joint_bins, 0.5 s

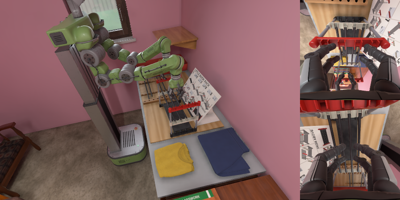R joints 19 5 83 21 127 139 -71, 544 -355 307, 0 0 -100, -100 1 0, 18, tips 19 -17 146, 18 17 146, -18 17 147, -18 -17 147. L joints -29 36 22 65 135 148 -23, 557 -134 329, 2 -28 -96, 100 2 1, 69, tips 18 42 147, 18 -43 147, -18 -35 146, -18 36 146. Torso joints 829. Base. Camera 323 -1078 952, 4 75 -66, 98 -17 -13

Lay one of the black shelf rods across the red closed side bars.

81 130 143 124 106 156 153 37 128 128 128 128 128 128 128 128 128 128 128 128 147 73 202 125 80 184 66 149 128 128 128 128 129 128 128 126 128 128 130 128 128 128 128 128
